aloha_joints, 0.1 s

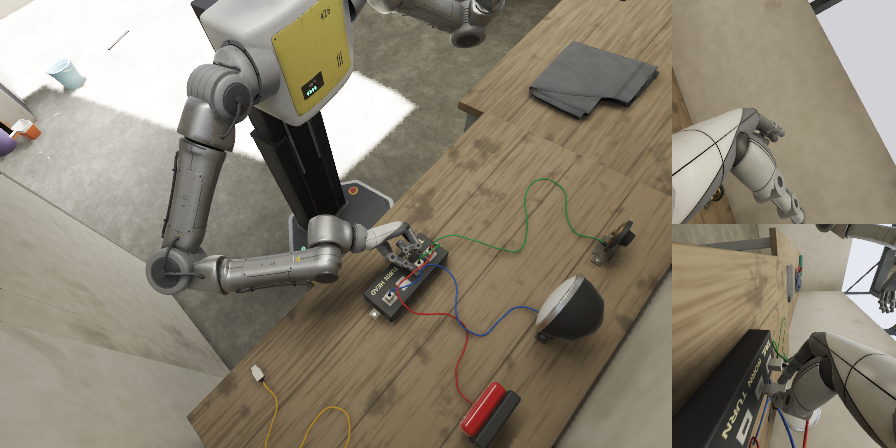R joints 7 59 -27 121 -130 26 124, 526 -200 931, 80 -1 -60, 10 99 11, 6, tips 16 33 134, 17 62 135, 7 49 68, -11 47 60. L joints 26 41 18 135 -140 66 -60, 578 233 1347, 63 -76 16, -78 -62 12, 104, tips 9 10 133, 25 -112 135, 6 -113 135, -11 -113 131. Torso joints 784. Camera 697 -497 1728, -43 29 -86, 77 62 -17
[0.460, 0.723, 0.318, 2.362, -2.435, 1.155, -1.049, 1.00, 0.009, 0.010, 0.133, 0.025, -0.112, 0.135, 0.006, -0.113, 0.135, -0.011, -0.113, 0.131, 0.131, 1.026, -0.466, 2.115, -2.267, 0.459, 2.169, 0.06, 0.016, 0.033, 0.134, 0.017, 0.062, 0.135, 0.007, 0.049, 0.068, -0.011, 0.047, 0.060, 0.784]

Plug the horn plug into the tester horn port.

[0.459, 0.722, 0.318, 2.361, -2.436, 1.153, -1.049, 1.00, 0.009, 0.010, 0.133, 0.025, -0.112, 0.135, 0.006, -0.113, 0.135, -0.011, -0.113, 0.131, 0.118, 1.029, -0.459, 2.126, -2.272, 0.459, 2.172, 0.00, 0.020, 0.073, 0.115, 0.025, 0.024, 0.112, 0.007, 0.049, 0.068, -0.011, 0.047, 0.060, 0.785]
